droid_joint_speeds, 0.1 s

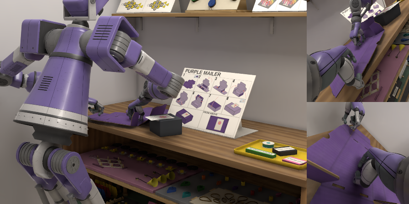R joints 76 22 -75 78 77 -48 -40, 504 35 -2, 9 1 -100, 13 99 2, 6, tips 17 32 106, 18 61 107, 6 44 74, -10 40 66. L joints 12 64 -23 119 61 -25 -12, 391 210 18, 19 -17 -97, -72 64 -26, 25, tips 16 -19 107, 16 -75 107, 7 -43 74, -10 -41 66. Torso joints 467. Base. Camera -1251 -1174 524, 83 52 -19, 53 -85 0

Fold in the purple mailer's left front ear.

[0.00, 0.00, 0.00, 0.00, 0.00, 0.00, 0.00, 0.94, 0.000, 0.000, 0.000, 0.000, 0.000, 0.000, 0.000, 0.000, 0.000, 0.000, 0.000, 0.000, 0.00, 0.00, 0.00, 0.00, 0.00, 0.00, 0.00, 0.73, 0.000, 0.000, 0.000, 0.000, 0.000, 0.000, 0.000, 0.000, 0.000, 0.000, 0.000, 0.000, 0.000, 0.000, 0.000, 0.00]
